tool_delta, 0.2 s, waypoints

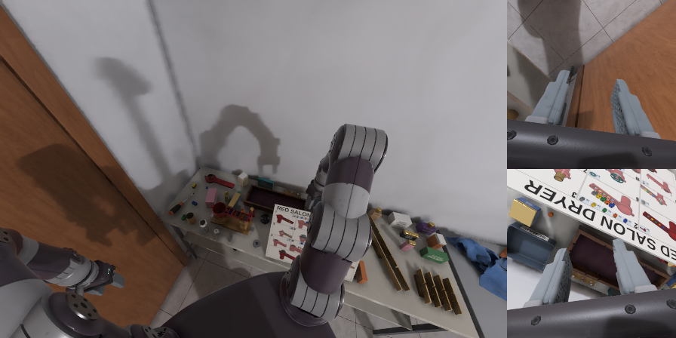R 270 648 442, 0 100 0, -94 0 -35, 50. L -487 697 140, 0 100 0, -94 0 -35, 50. Base. Head -20 44. Camera 1717, 0 70 71, 100 0 0

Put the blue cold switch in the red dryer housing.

R500500500500500500500 L500500500500500500500 B522517434
